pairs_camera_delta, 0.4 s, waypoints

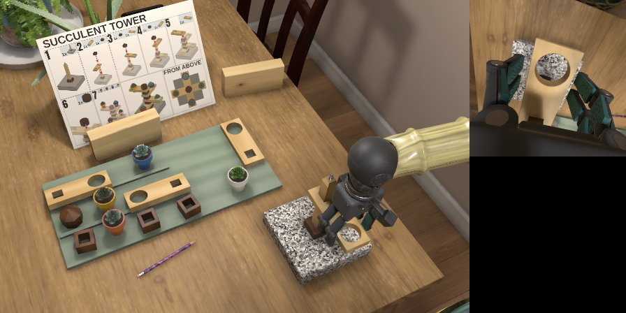R 230 144 1114, -4 59 81, -91 32 -28, 78. Camera 1123, 2 -63 -78

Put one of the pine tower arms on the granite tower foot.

position x=+0 y=+0 z=+0 grip=-30
